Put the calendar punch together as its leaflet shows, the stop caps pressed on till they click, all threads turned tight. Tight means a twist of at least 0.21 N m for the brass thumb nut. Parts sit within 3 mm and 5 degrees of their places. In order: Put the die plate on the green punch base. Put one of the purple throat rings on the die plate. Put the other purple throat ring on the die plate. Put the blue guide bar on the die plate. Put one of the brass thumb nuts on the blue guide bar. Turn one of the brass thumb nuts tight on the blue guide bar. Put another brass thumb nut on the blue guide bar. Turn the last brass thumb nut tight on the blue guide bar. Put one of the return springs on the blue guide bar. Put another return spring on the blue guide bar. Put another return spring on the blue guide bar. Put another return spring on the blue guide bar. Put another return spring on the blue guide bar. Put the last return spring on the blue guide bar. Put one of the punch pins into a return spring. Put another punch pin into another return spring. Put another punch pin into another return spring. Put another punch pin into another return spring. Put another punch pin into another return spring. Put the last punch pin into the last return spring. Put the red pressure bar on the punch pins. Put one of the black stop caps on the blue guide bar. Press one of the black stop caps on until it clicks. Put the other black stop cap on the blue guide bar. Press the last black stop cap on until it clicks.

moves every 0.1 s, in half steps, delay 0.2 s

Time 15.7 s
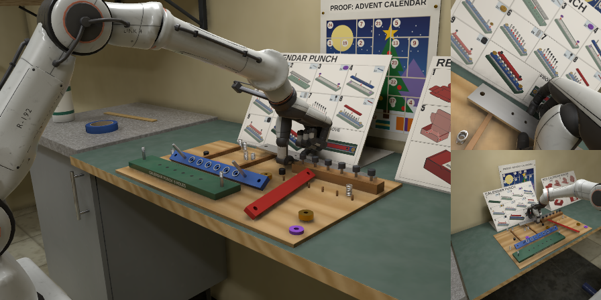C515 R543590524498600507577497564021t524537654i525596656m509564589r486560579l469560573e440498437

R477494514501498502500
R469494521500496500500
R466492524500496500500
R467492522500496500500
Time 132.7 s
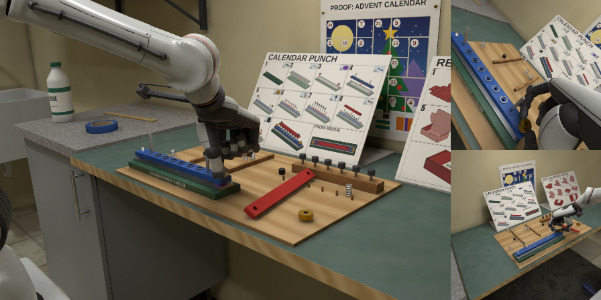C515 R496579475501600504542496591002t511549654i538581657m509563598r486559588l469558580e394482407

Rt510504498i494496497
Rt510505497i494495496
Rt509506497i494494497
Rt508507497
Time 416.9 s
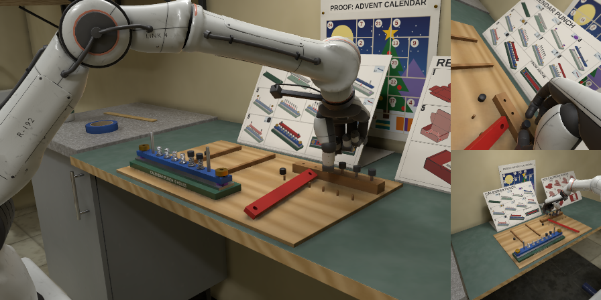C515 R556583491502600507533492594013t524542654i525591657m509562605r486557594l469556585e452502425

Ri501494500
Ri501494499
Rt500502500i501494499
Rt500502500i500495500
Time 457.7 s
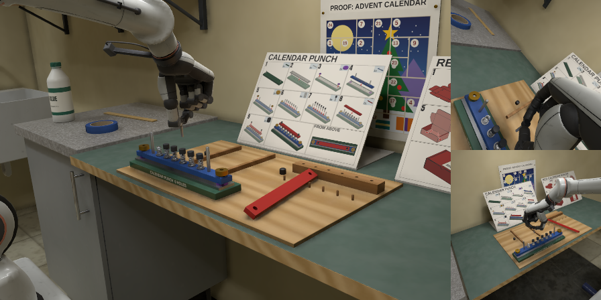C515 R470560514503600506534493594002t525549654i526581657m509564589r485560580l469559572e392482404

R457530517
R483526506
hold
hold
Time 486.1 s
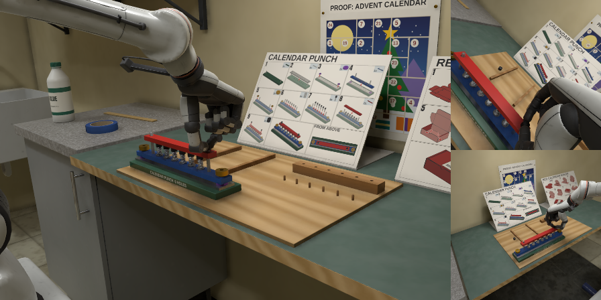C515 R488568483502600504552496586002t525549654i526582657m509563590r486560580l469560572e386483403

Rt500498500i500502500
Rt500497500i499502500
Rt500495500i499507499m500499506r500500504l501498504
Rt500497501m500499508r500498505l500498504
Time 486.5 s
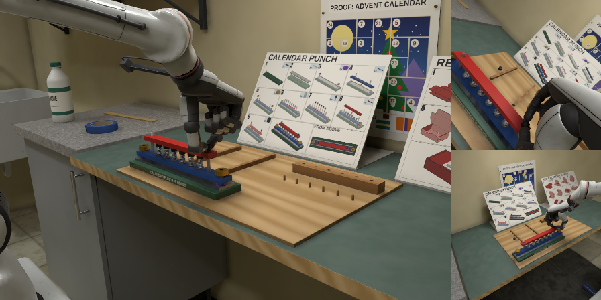C515 R488568483502600504552496586005t525547654i526584657m509563590r486560580l469560572e386483403

Ri499504500m500500509r500496506l501497508
Rm500500509r500498508l500499505
R500488500m500500507l500500504
R500472500r500501505l500500502
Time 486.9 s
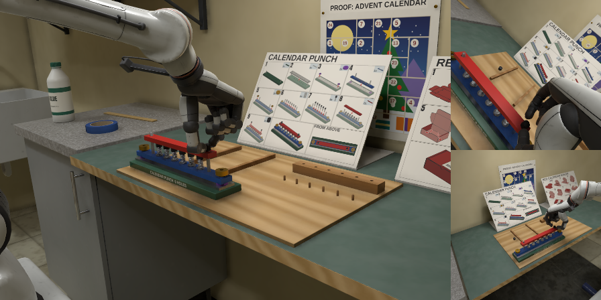C515 R488568483502600504552496586012t524543655i525590656m509562599r486557586l469557579e386483403

R500468500m499500502r500500503l500500502
Rr500500503l501500502
Rl501500502
Rm500500501
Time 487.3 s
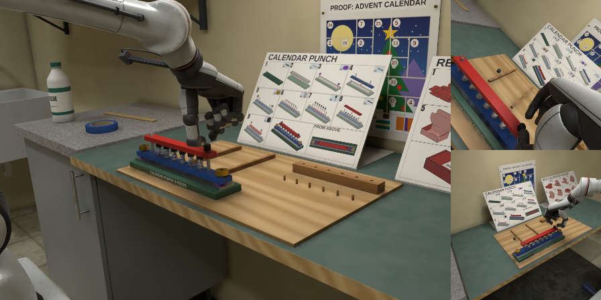C515 R488563483502600504552496586011t524543655i525590657m509562604r486557592l469557582e385483402

Rl500499501
Rl500499501
Ri500499500
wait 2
Rt500505500i501495500
hold
Ri501495500
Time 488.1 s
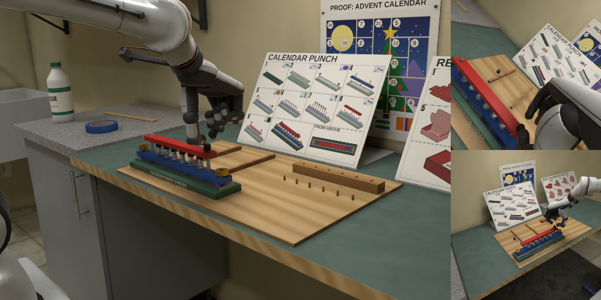C515 R488563483502600504552496586011t524543655i525590657m509562605r486557594l469556584e385483402

Rt500503500i500495500
Ri500495500
Rt500503500i500494500
Rt500503500i501494500
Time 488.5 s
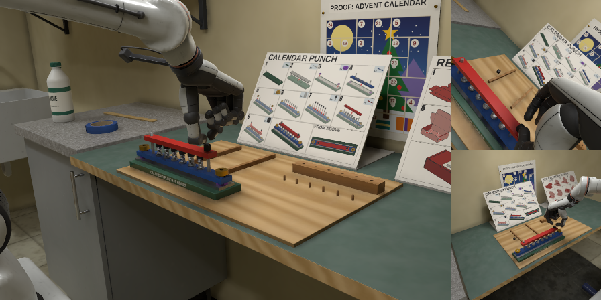C515 R488563483502600504552496586003t524548655i526584657m509562605r486557594l469556584e385483402

Rt500504500i501494500
Rt500504500i501494500
Rt500504500
Rt500504500i500498499
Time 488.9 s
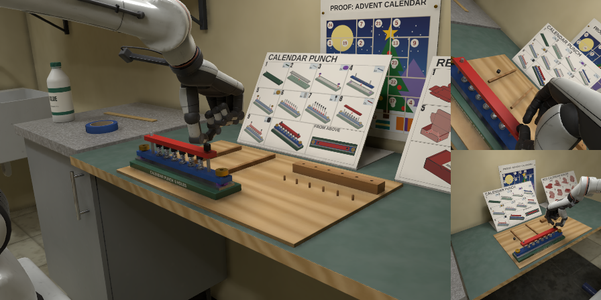C515 R488563483502600504552496586000t524553655i527577657m509562605r486557594l469556584e385483402

Rt500505500
Rt500501498i500498498
Rt500503498i500496498m500499495r500500496l501501496
Rt500501498i500497498
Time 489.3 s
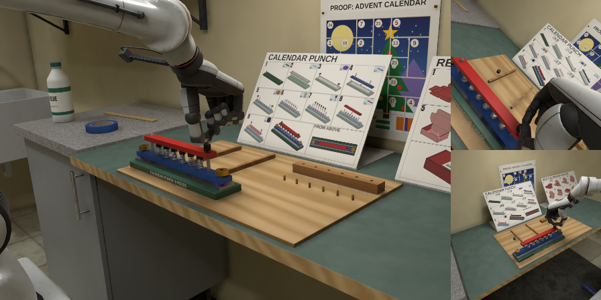C515 R488563483502600504552496586000t524557655i527575657m509562605r486557594l469556584e385483402

R501502497m500500495r500500496
R501504497m500500496r500501496l500500497
R502506499500502500500m500501497
R500508500m500501498r499501497l500500498
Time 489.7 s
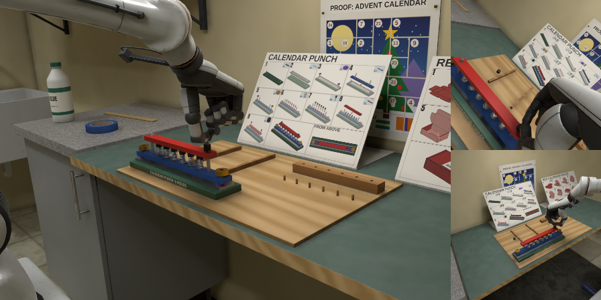C515 R489564483502600504552496586000t524556654i527574656m509561600r486557590l470557580e385483402

R499510498m500501499
R499512498
R499516498t500501500i500499500
R499520498t501505498i501496499
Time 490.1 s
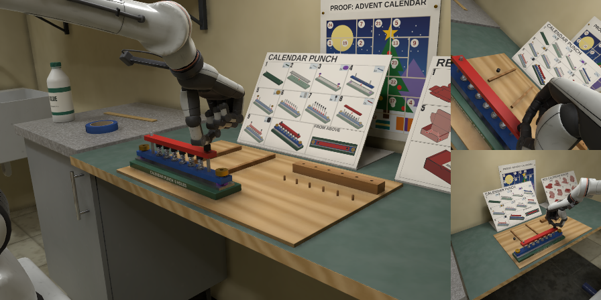C515 R489565483502600504552496585000t524556654i527573655m509562597r486558586l469557578e385483402

R499526498t502513495i502488495
R499530498t503520491i503482491m500500497r500501497l501501498
R499532498t503520491i503482491m500500496r500501496l501501497
Rm500500496r500501496l501501497
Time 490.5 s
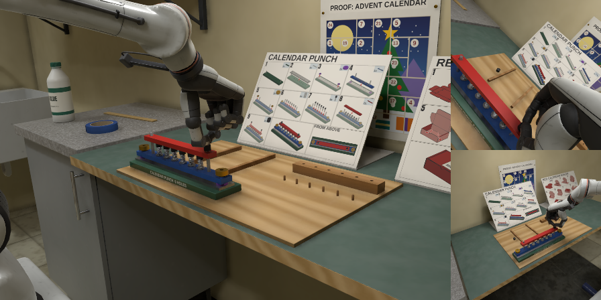C515 R489566484502600504553495585000t524557652i527572654m509562597r486558586l469557578e386483402

Ri503483491m500500496r500501497l500501497
Rm500501497r500501497
Rm500501497r500502498l500501498
R497524499m500501498r499502498
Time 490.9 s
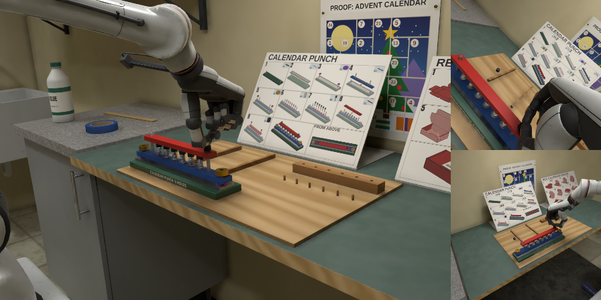C515 R489566483502600505553495585000t524557652i528572653m509563592r486559582l469558574e386483402

R499512498
R499498498
R499486498
R499480498
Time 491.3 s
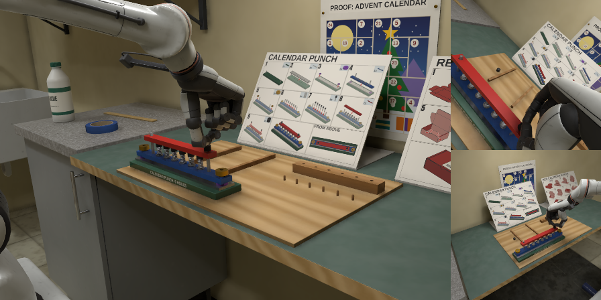C515 R489566483502600504552496585000t524557653i527572654m509564589r485561580l469559572e386483402

Ri504483489
R500496500
hold
hold
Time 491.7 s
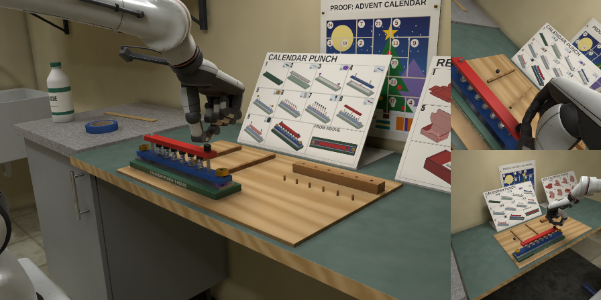C515 R489563483502600504552496585000t524558654i527572655m509564589r485561580l469559572e385483402

R498486518502502499500t503516491i503486491m500500501r500500501l500500501
R497478541502504499500t502503497i501500497m500500503r501498506l501499502
R496494569500506500500t501488501i499515501m500498509r501497512l501498506
R494518593500510500500t500482503i497521502m500498514r500498507l501498506
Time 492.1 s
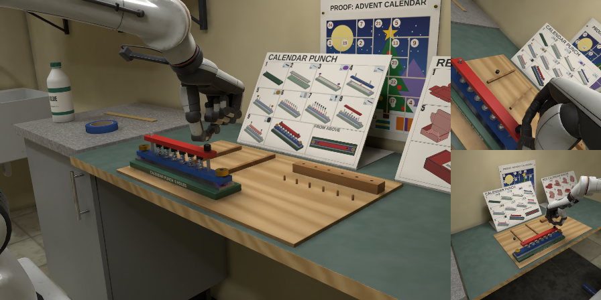C515 R489562485502600504553495585000t524557654i527572655m509564589r485561580l469559572e385483402

R492530604500514500500t500484502m500498511l500498505
R491532603502514499500m499500507r500500503l500500502
R493534602502514499500t500499499i500501500r500500503l500500502
R493534602504516499500r500500503l501500502
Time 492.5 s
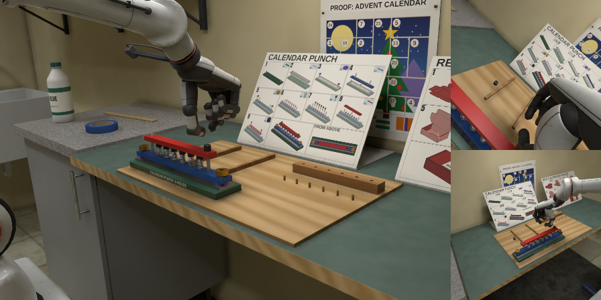C515 R487565506501600503560497580014t524541655i525592657m509561603r486558589l469556580e397482408

R492534604504516499500i500499500r500499502l501500502
R491534603503514497500r500499502l501500502
R492540600503512497500l500500502
R494544593504510499500
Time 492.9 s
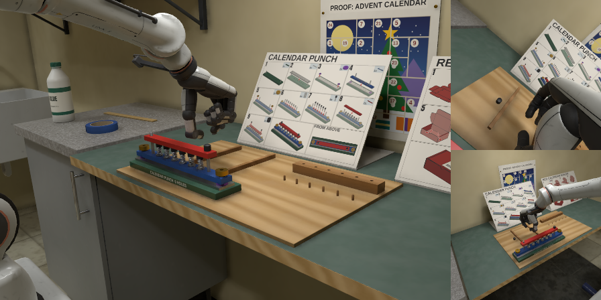C515 R486571526501600503568497573015t524541654i525593657m508561605r486558593l469556582e404483418

R496546567502508499500l500499501
R497544539502506499500l501499501
R499526515
hold
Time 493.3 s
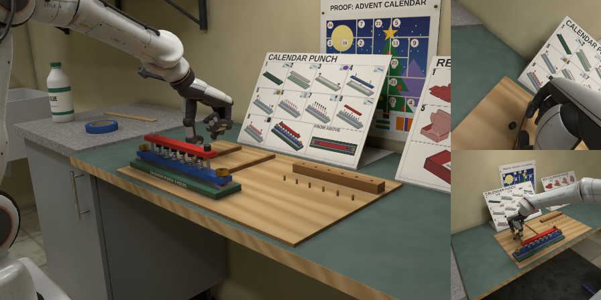C515 R484581546502600502574497568015t524541654i525593657m508561605r486557594l469556584e412487433

hold
Rt500501500
hold
hold
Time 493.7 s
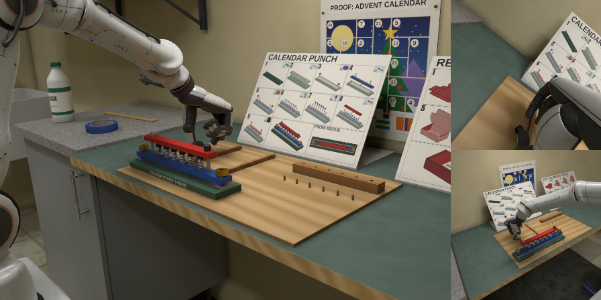C515 R484585548502600503575497567015t524541654i525593657m508561605r486557594l470556584e413487436

R501498496
R500496494
hold
hold
R499500498
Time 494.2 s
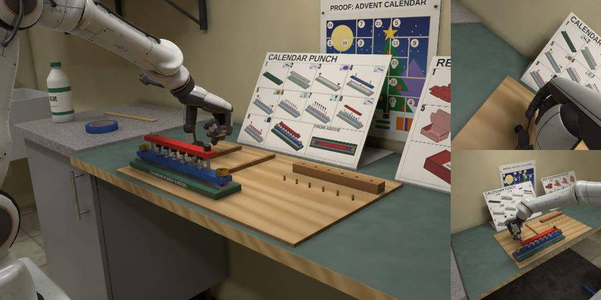C515 R484584548502600503574496567014t524542654i525593657m508561605r486557594l470556584e413487435

hold
R499504498
R499516498
R499526498
R499528498
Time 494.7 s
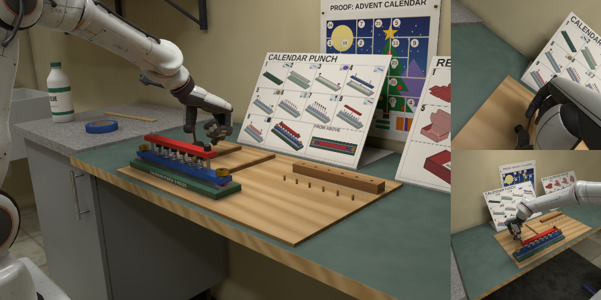C515 R484585548502600503575496567014t524542654i525593657m508561605r486557594l470556584e413487435

R499520498
hold
hold
hold
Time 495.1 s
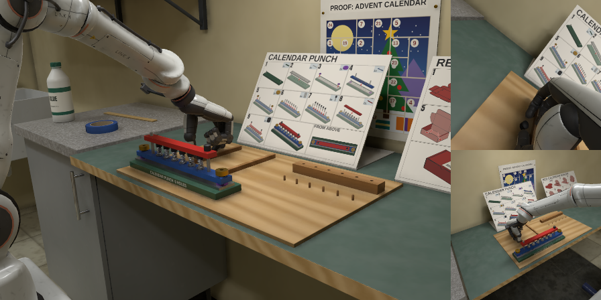C515 R484591548502600503575497567014t524542654i525593657m508561605r486557594l470556584e414488437

hold
Rt500504500i500495500
hold
Ri500495500
Rt500502500i501495499
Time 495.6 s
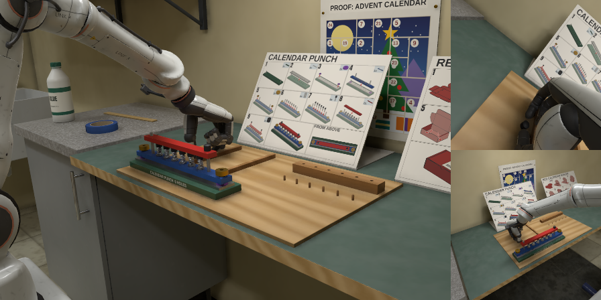C515 R484591548502600503575496567011t524544655i525591657m508561605r486557594l470556584e414488437

Rt500502500i501495499
Rt500502500i501495500
Rt500503500i500496500
Rt500503500i500496500
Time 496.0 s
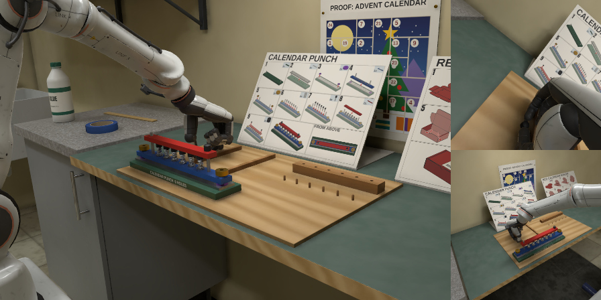C515 R484591548502600503575496567005t524547655i526585657m509561605r486557594l470556584e414488437

Rt500504500i500495500
Rt500501499i500498499r500500499
Rt501504497i501495496m500500497r500501496l500500497
Rt501507496i502492495m500500495r500500496l501500496
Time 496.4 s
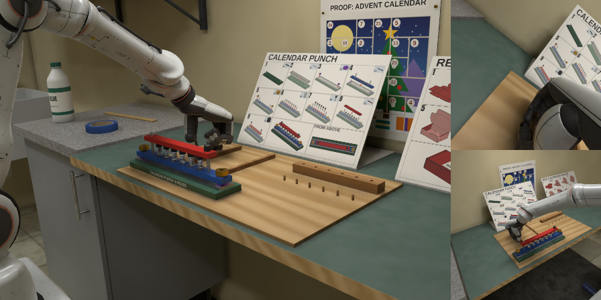C515 R484591548502600503575496567002t524549655i525583658m509561605r486557594l470556584e414488437

Rr500500496
Rt501508497i501492497m500500495r500500496l501501496
Rm500500496r500500496
Rm500500496r500501496l501501497
